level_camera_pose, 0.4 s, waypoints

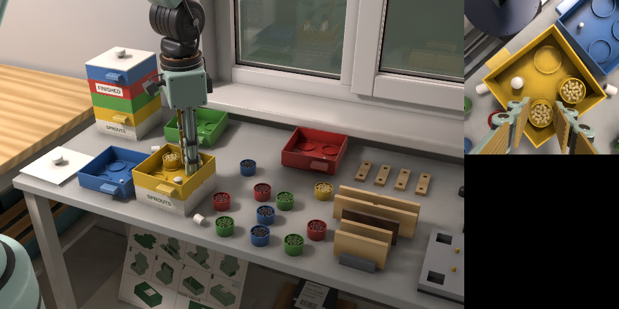R -118 649 1038, 0 100 0, -26 0 97, 40. Base. Camera 739, -2 52 85, 100 3 0
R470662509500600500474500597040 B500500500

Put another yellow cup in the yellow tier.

R470663509500600500474500597055
